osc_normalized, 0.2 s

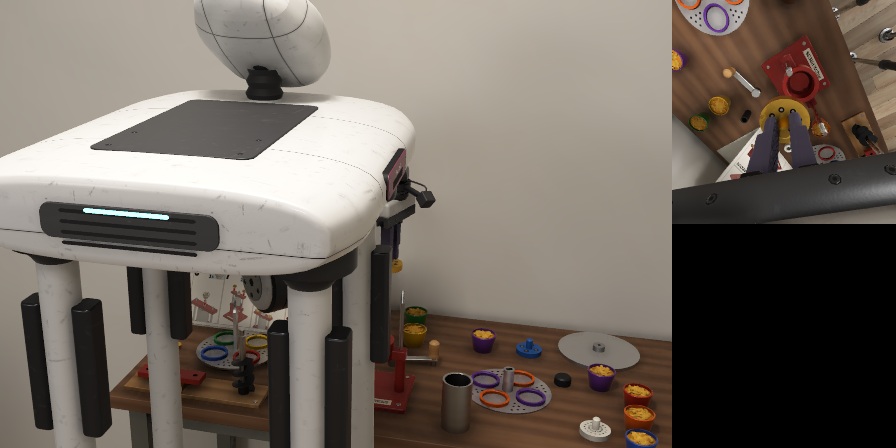R 546 -129 294, 1 0 -100, -94 33 -1, 13. Base. Camera -933 -356 874, 92 21 -33, 23 -97 1

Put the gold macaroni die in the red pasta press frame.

[-0.100, 0.060, -0.299, -0.001, 0.005, 0.213, 1.00, 0.000, 0.000, 0.000]
